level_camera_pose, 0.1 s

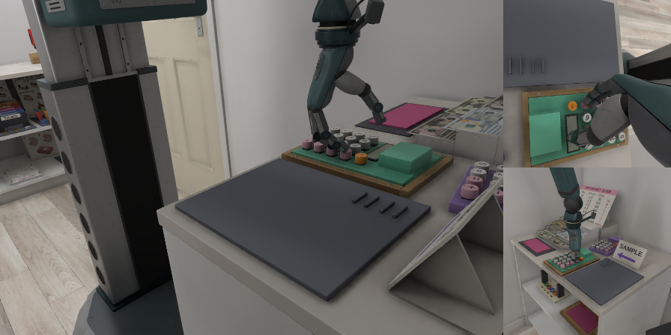R 157 196 565, 60 80 -3, -80 60 4, 55, tips 15 11 125, 21 81 126, 4 82 125. Camera 1041, -3 40 92, 100 7 0
R539549391560580497420560504055t500500500i500500500m500500500

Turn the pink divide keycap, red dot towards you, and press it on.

R539549393557580519425560474056i500501500m500501500
